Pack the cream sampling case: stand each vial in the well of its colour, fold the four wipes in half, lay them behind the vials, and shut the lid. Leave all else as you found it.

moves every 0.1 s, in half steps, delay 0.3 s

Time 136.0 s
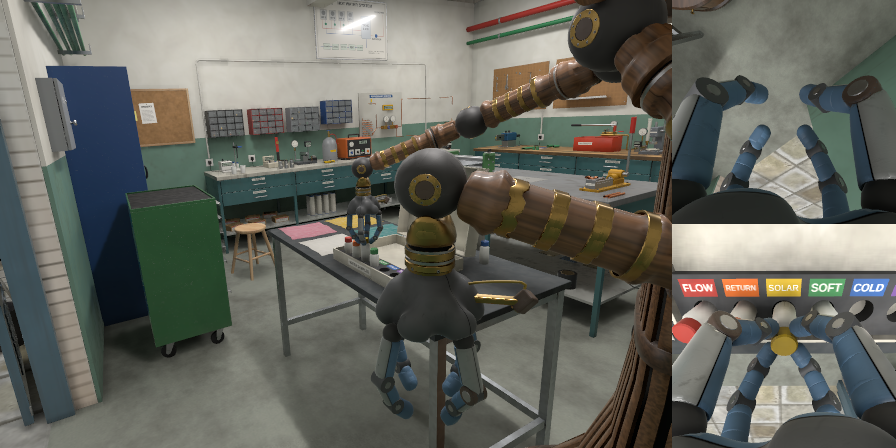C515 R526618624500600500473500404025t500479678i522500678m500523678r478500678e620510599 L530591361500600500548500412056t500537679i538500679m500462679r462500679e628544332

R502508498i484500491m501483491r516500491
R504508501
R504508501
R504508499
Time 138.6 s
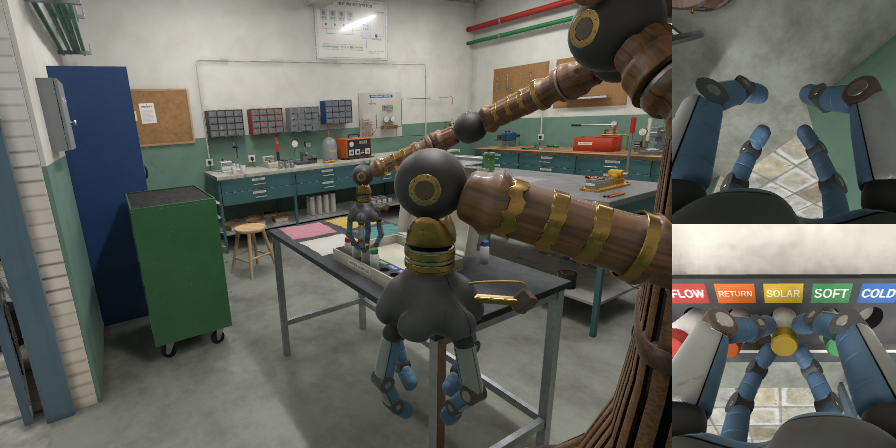C515 R526624624500600500473500404035t500473679i528499679m501528679r473500678e618514596 L530591361500600500548500412056t500537679i538500679m500462679r462500679e628544332

Rm499503500
hold
hold
hold
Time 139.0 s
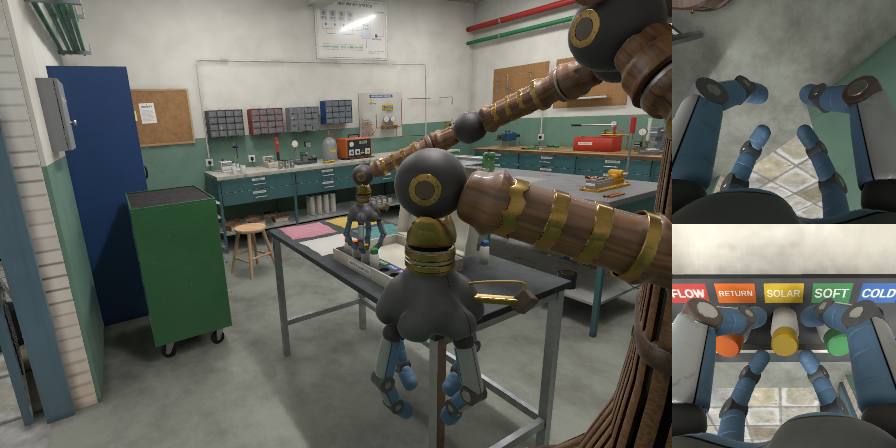C515 R526624624500600500473500404061t500460679i540499679m501540679r460500679e618514595 L530591361500600500548500412056t500537679i538500679m500462679r462500679e628544332

hold
R504496501
R504482499
R504466499
R504444501
R509428497
R530424488500500500500e545458549
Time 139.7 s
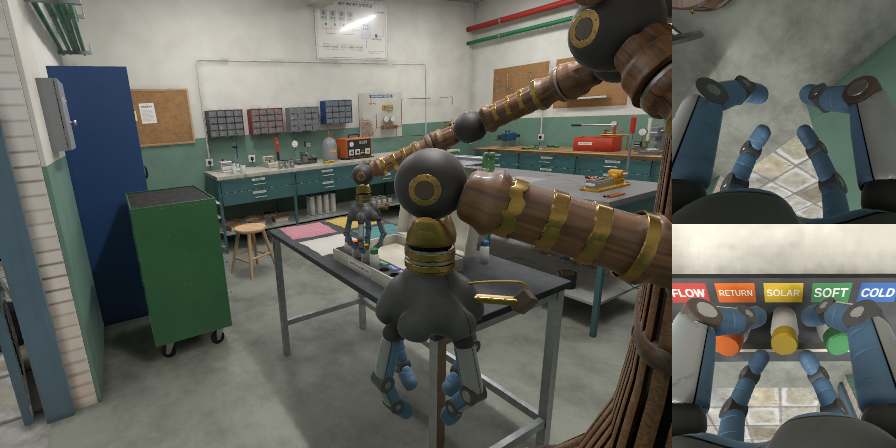C515 R526623624500600500473500404062t500460679i540499679m500541679r459500679e619513596 L530591361500600500548500412056t500537679i538500679m500462679r462500679e628544332

R554432474e566460558
R576458465e581476555
R587482456e584492545
R592494455e583502537
